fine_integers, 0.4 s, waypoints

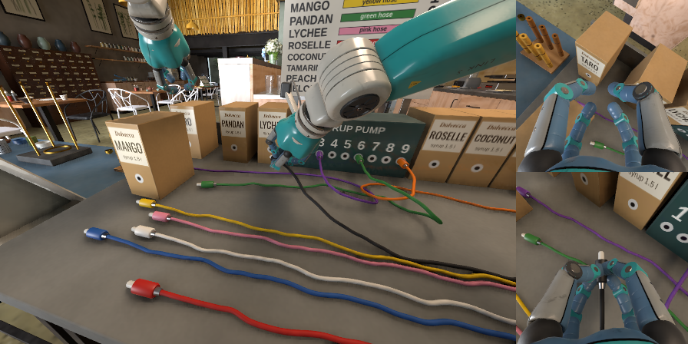R 553 -10 90, 61 36 -71, -8 -86 -50, 6, tips 0 -4 120, 6 0 121, 0 16 121, -17 0 121. L 628 225 236, 73 17 -66, 67 -38 64, 25, tips 0 19 123, 19 0 123, 0 -19 123, -20 0 124. Base. Head 4 27. Camera 168 7 248, 88 7 -46, 7 -100 0
55337,-963,8986,-25139,3290,-8350,641,0,-365,11984,570,0,12095,0,1616,12132,-1672,0,12150,62771,22468,23611,21164,15250,10863,2532,0,1926,12294,1938,0,12316,0,-1946,12346,-1957,0,12355,0,0,0,750,4784

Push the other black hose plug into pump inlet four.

57738,-10245,8926,-24358,9327,-10540,0,0,1191,10810,-2125,0,9896,-100,-1084,10332,1107,0,10255,62760,22459,23581,21163,15247,10868,2508,0,1888,12306,1939,0,12329,0,-1966,12372,-1947,0,12357,1,-1,0,745,4783
